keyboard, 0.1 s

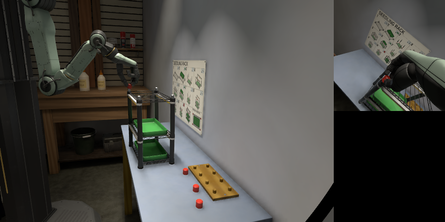R -198 118 1130, 10 99 11, 86 -14 50, 11, tips 20 42 148, 31 73 150, 8 73 150, -13 49 76. Base. Camera 476, 0 23 97, 100 -2 0

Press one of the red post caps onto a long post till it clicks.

> f4 x11
